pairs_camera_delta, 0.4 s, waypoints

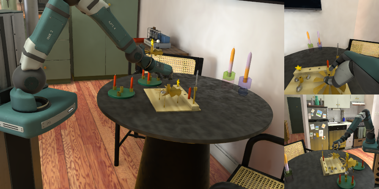R 111 -80 1351, 15 45 88, 97 10 -22, 11, tips 15 28 124, 16 65 125, 6 43 74. Base. Camera 1296, 5 -93 -36

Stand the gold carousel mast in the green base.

position x=+134 y=+35 z=-44 rotation rx=-0.9 ry=+8.1 rz=+4.0 grip=+1 thumb thumb_x=+0 thumb_y=+0 thumb_z=+0 index index_x=-1 index_y=+1 index_z=+1 middle middle_x=+0 middle_y=+0 middle_z=+0 | base forward=+0 left=+0 turn_left=+0.0
